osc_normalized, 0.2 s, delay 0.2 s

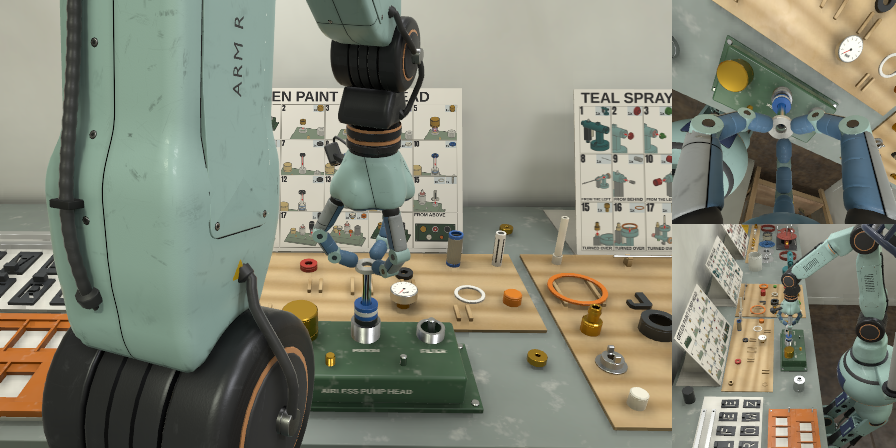R 311 -123 149, 1 0 -100, 1 -100 0, 23, tips 0 -22 133, 15 8 133, -16 9 133. Base. Camera -276 -92 501, 89 2 -45, 2 -100 0

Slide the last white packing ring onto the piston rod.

[0.004, -0.003, -0.154, 0.000, 0.000, 0.000, 0.89, 0.000, 0.000, 0.000, 0.000, 0.000, 0.000, 0.000, 0.000, 0.000, 0.000, 0.000, 0.000]
